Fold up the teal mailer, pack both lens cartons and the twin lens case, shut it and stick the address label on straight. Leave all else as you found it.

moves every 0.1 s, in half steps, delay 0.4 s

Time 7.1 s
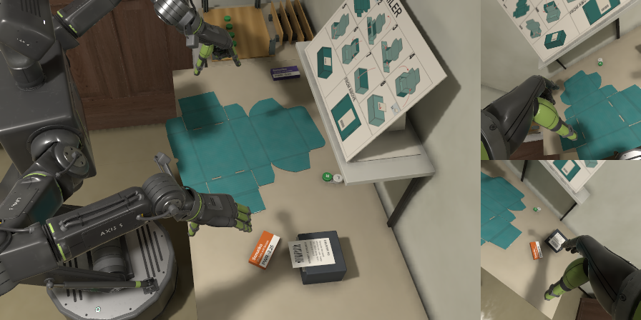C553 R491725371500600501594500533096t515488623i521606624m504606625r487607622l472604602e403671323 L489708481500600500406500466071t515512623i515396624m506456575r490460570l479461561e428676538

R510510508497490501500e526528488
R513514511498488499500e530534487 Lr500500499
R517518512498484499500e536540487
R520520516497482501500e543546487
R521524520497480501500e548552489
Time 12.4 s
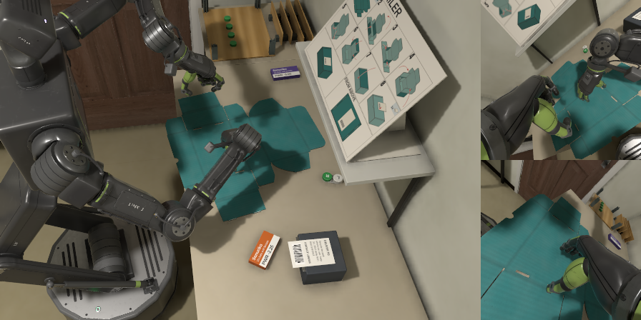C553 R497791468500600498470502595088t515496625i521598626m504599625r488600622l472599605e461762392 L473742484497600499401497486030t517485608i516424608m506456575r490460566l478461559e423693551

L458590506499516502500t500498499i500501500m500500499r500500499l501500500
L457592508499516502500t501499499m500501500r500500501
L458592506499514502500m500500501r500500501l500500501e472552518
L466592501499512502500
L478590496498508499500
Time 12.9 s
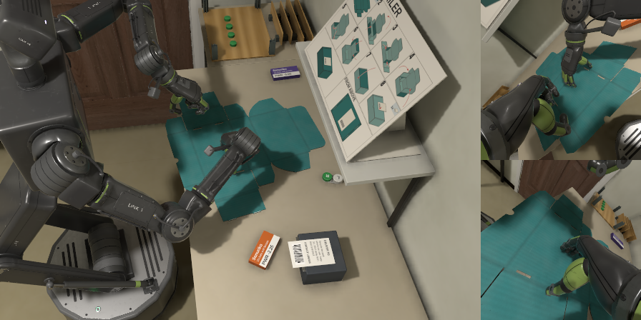C553 R497793468500600498470502595089t515495624i521599626m504599625r488600622l472599605e460763393 L463765486495600499400495500023t516480606i517429607m506456573r490460565l479461559e417708559

L489578494498504499500
L497562490500502500500
L501544492e509522486
L500530494e508512490
L501514496e501510496
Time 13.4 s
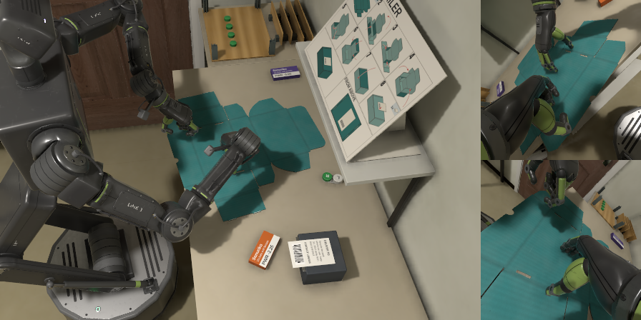C553 R497793468500600498470502595089t515495624i521599626m504599625r488600622l472599605e460763393 L455790486493600498401493510025t516481606i516426607m506456574r490460566l479461560e411723561

hold
hold
hold
hold
hold
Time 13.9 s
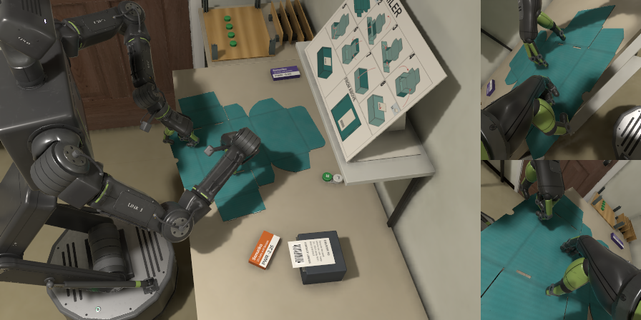C553 R497793468500600498470502595089t515495624i521599626m504599625r488600622l472599605e460763393 L455798485493600499401493510025t516481606i516426607m506456574r490460566l479461560e413728559

L498496499
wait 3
Li504506503
Li504509498
Li504511496
Li503511495
Li502510494
Li501509493
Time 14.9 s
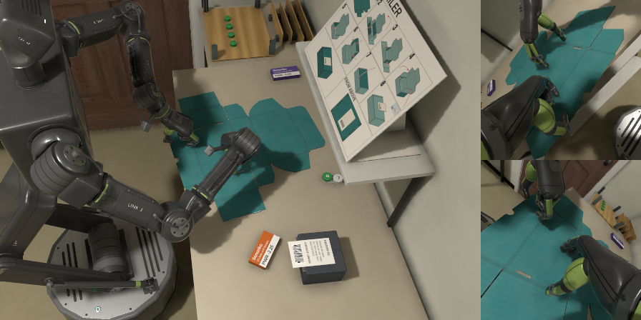C553 R497793468500600498470502595089t515495624i521599626m504599625r488600622l472599605e460763393 L455797485493600499401493510023t516481606i519429609m506456574r490460566l479461560e413727559

Li499509493
Li499508492
Li499507492
Li499507493
Li499506495
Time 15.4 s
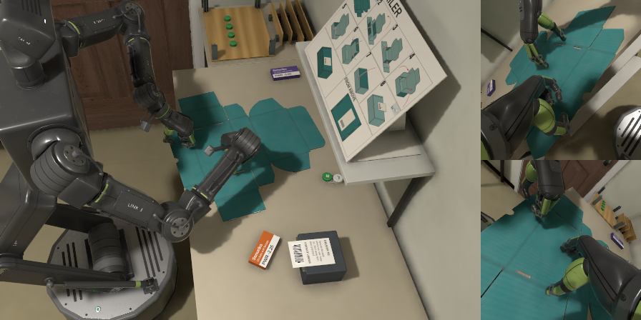C553 R497793468500600498470502595089t515495624i521599626m504599625r488600622l472599605e460763393 L455797485493600499401493510015t516481606i522445599m506456574r490460566l479461560e413727559

Li499506496
Li500506495
R501508503 Li500506495
R502518507500502500500 Li500506495
R500512506 Li499505495
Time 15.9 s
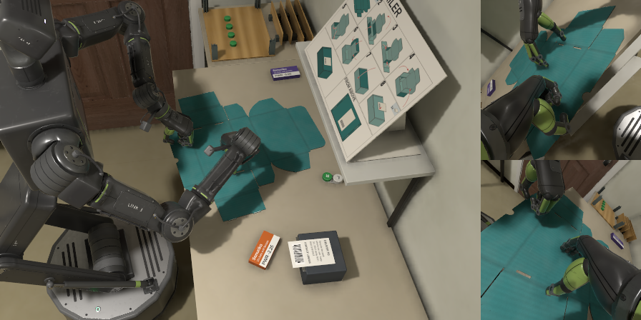C553 R497793468500600498470502595089t515495624i521599626m504599625r488600622l472599605e460763393 L455797485493600499401493510009t516481606i521457589m506456574r490460566l479461560e413728559

Li499504495
Rm499502500
hold
R499504497
R499508497m499503501
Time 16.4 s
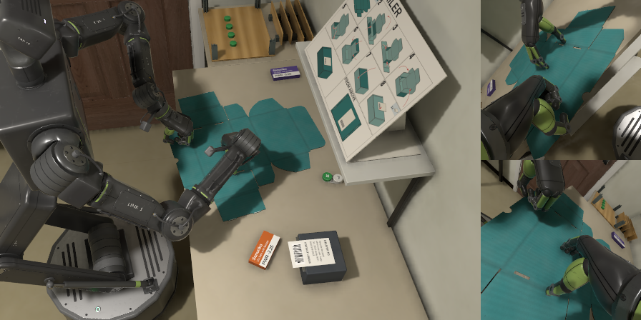C553 R497795469500600499470501596088t515495624i521599626m505598625r488600622l472599605e460763394 L455797485493600499401493510005t516481606i520465581m506456574r490460566l479461560e413727559

R499514497
R499520497
R499524497m499504501
R499528497
R499530497m498505502 L500498500
R499532496m498506502
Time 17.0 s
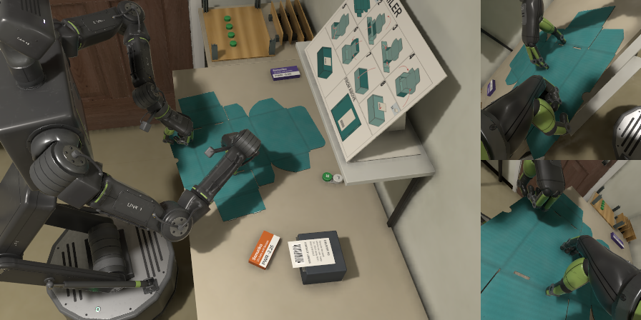C553 R497795469500600500470500595088t515495624i521599626m505597625r488600622l472599605e459764393 L455797485493600499401493510004t516481606i520467579m506456574r490460566l479461560e413727559

R498534495i500501500
Rm497508503
hold
Rm497509503
Rt500501501m496510502
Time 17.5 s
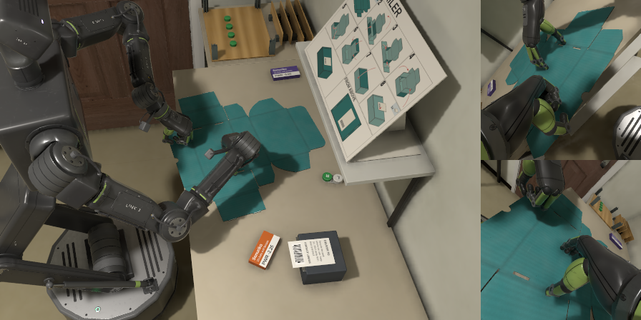C553 R497795470500600502470498595089t515494624i521599626m505596624r488600622l472599605e459764393 L455797484493600499401494510004t516481606i520467579m506456574r490460566l479461560e413727559

R499536496
R499538496t500501501m496511502 L502500501e483530500
Rm496512501 Le466560501
Le458570498
Rt500499500m497508501 Le458568494
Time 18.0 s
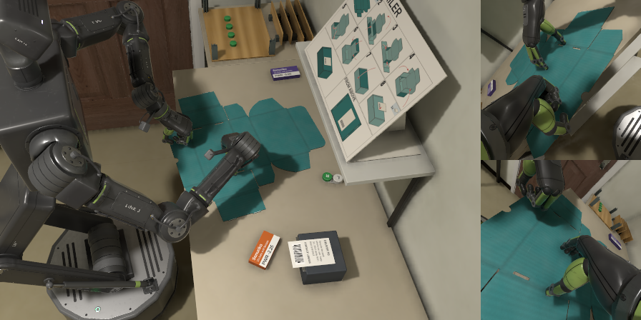C553 R497795470500600503470497595089t515494625i521600626m505596625r488600622l472599605e459764393 L455797484493600499401494510004t516481606i520467579m506456574r490460566l479461560e413727559

Rt500503501i500497501m499502501 L504500501e458568487
Rt500508502i500495501m499500501 Le458568481
Ri500495501m499500501 Le457566476
Le458564470
Rt500507501i500497500 L504502501e459564466
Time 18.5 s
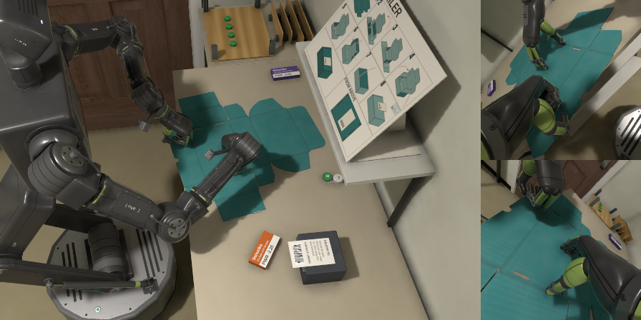C553 R497795470500600503470497595089t515494625i521599626m505597625r488600622l472599605e459764393 L455797484493600499401493510004t517481606i520467579m506456574r490460566l479461560e402745557

Rt500505501i500498500 Le459562460
Rm499502501 Le459560454
Rt500505501m499502502 L504500501500498500500e460558446
Rt500503501i500499501 Le460556439
Rt500502500i500499500 Le462554434
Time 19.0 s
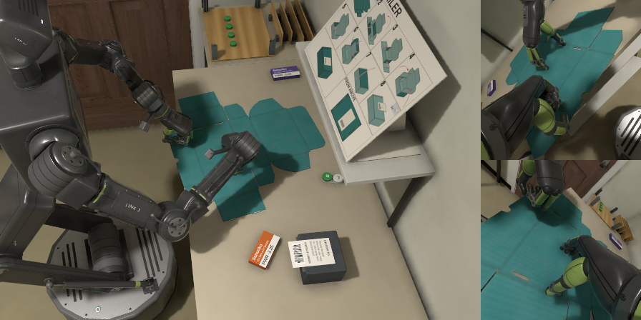C553 R497795470500600502470498595088t515494625i521598626m505596624r488600622l472599605e459764394 L455797484493600499401493510004t517481606i520467579m506456574r490460566l479461560e391762549

Rm499503502 L504500501500500500500e464550428
Le467546420
Le469540415
Ri500500501 Le474530419
L502502501
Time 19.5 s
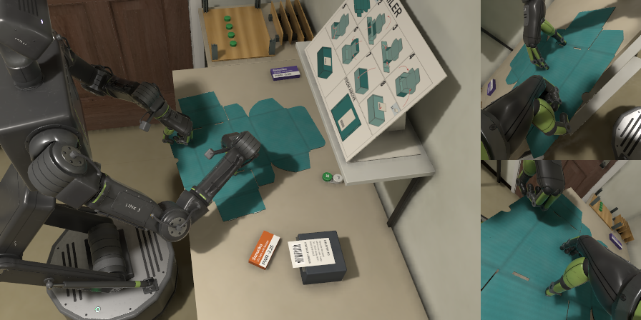C553 R497795470500600502470498595089t515493624i521598626m505596624r488600622l472599605e459764394 L455797484493600499401493510004t517481606i520467579m506456574r490460566l479461560e380777531

Rt500502501
R500538494i500500499
hold
R498538493t500502500
Rt500503500 L503502503
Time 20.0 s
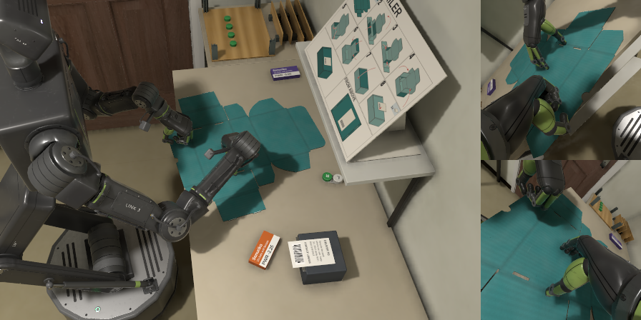C553 R497795470500600502470498595089t515494625i521598626m505596624r488600622l472599605e459764394 L455797484493600499401493510004t517481606i520467579m506456574r490460566l479461560e375783517

Rt500503500 L502506505
R498538493491500501500 L502508507
Rt500503501 L504510508
L504510508
L501510509
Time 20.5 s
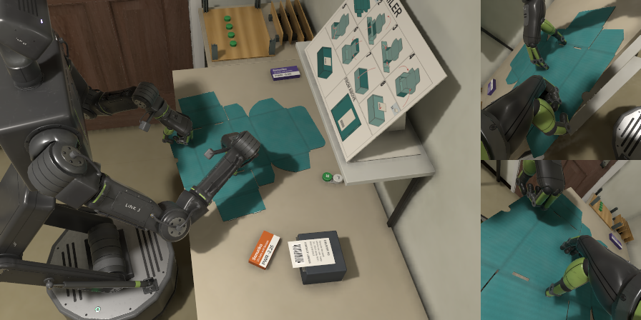C553 R497795470501600502470498595090t515493624i521599625m505596624r488600622l472599605e459764394 L455797485493600499401493510004t517481606i520467579m506456574r490460566l479461560e375783517

L501510509
L504510508
hold
L504504501
L502504501
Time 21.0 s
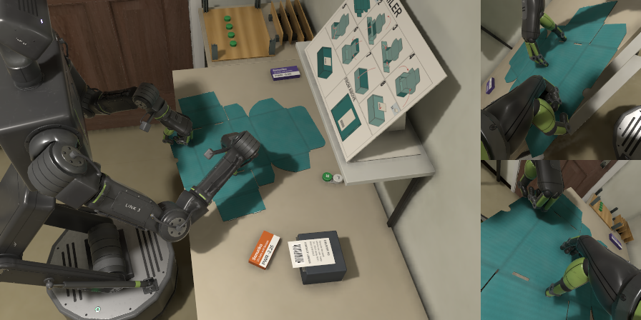C553 R497795470501600502470498595089t515493624i521599625m505596624r488600622l472599605e459764393 L454800486493600499401493510004t517481606i520467579m506456574r490460566l479461560e373783518

L502506501
hold
L504504501
L504500501
hold
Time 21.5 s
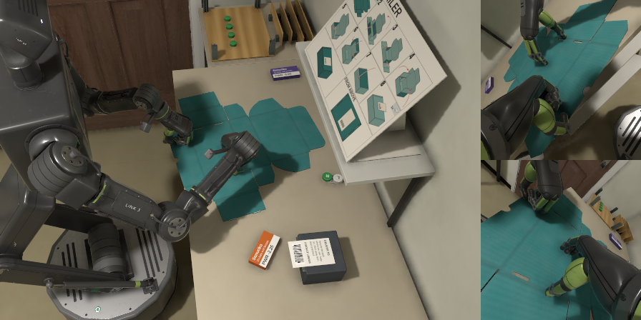C553 R497795470501600502470498595089t515493624i521599625m505596624r488600622l472599605e459764393 L454801487493600499401493510004t517481606i520467579m506456574r490460566l479461560e372783518

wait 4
L496498501
L486494497
L481498493
L483506494
L491526497
L500538500
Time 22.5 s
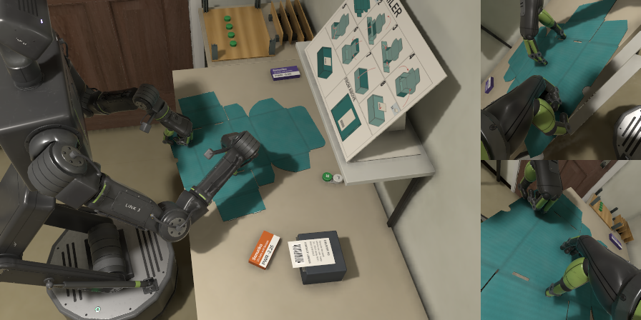C553 R497795470501600502470498595089t515493624i521599625m505596624r488600622l472599605e459764393 L453801487493600499401493510004t517481606i520467579m506456574r490460566l479461560e371783518

L506528502
R500538494 L505518504
L511516506
R500540494 L516514508
L514508507
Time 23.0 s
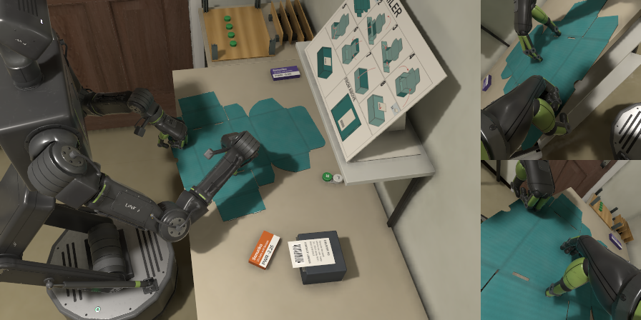C553 R497795470501600502470498595089t515493624i521599625m505596624r488600622l472599605e459764393 L450804485495600499401495510004t517481606i520467579m506457573r490460566l479461560e366783518

L509500505
L509492505t499499500
L509486505
L507486505499502502500
hold
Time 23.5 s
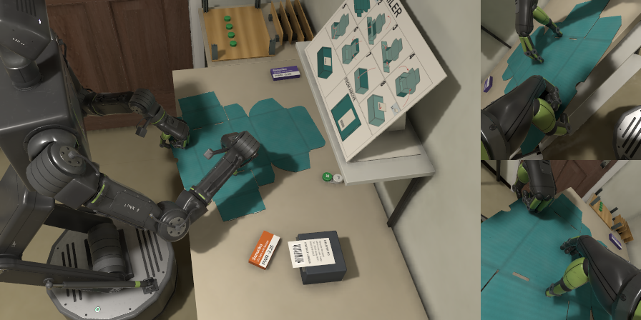C553 R497795470501600502470498595089t515493624i521599625m505596624r488600622l472599605e459764394 L452804486495600499401495510005t517482606i520467579m506457572r490460566l479461560e368783518

hold
hold
L508484503
L509468505
L516452508
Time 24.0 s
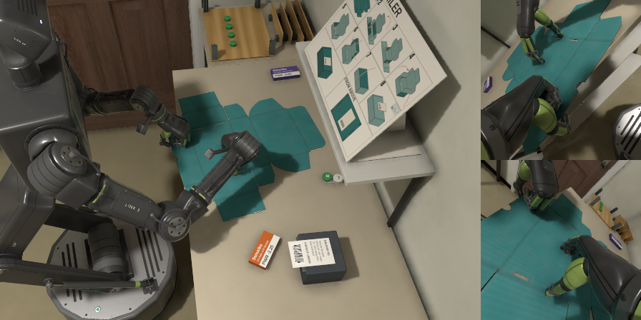C553 R497795470501600502470498595089t515493624i521599625m505596624r488600622l472599605e459764394 L452802486493600499401493511006t518482607i520467579m506456574r490460566l479461560e369783519

L528444512
L541442515
L553450519
L563462520e568480511
L568478524e563472531
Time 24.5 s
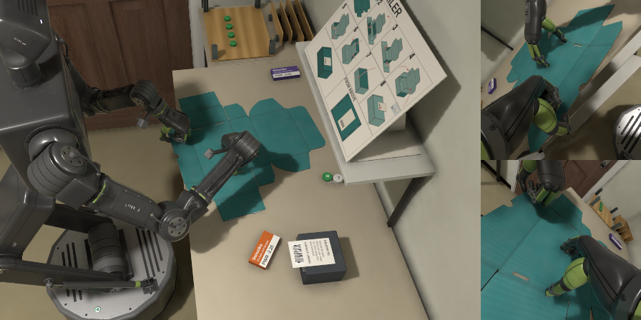C553 R497795470501600502470498595089t515493624i521599625m505596624r488600622l472599605e459764394 L454794487493600499401493511006t518483608i520467579m506456574r490460566l479461560e376783519

L570500525e548476527
L566520523e530486511
L555524519e518492502
L541524515
L528520510
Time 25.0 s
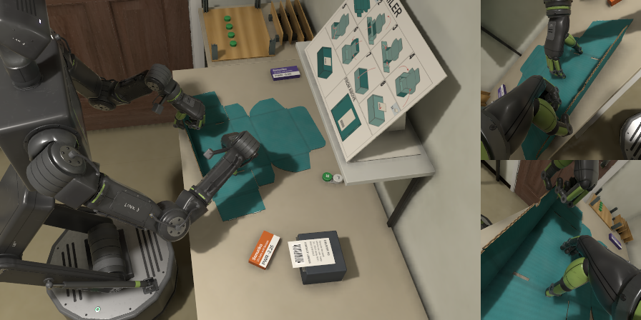C553 R497795470501600502470498595089t515493624i521599625m505596624r488600622l472599605e459764394 L469786492493600499401493511006t518482607i520467579m506456574r490460566l479461560e392777523

L517514506
L509508503
hold
hold
hold
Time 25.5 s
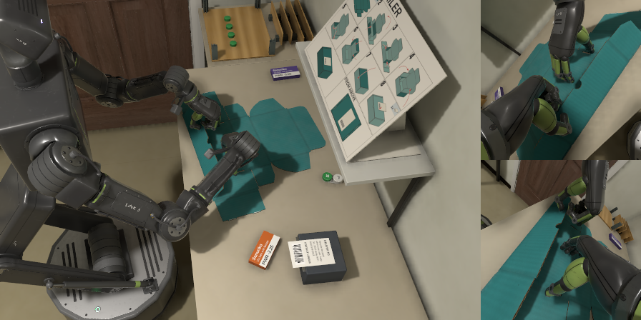C553 R497795470501600502470498595089t515493624i521599625m505596624r488600622l472599605e459764394 L478791495493600499401493511005t517481606i520467579m506456574r490460566l479461560e396776523

L484490497499502485500
L465476490499504468500
L450474485498506463500
L443480482496508464500
L441490481494508464500
L441498488493508466500
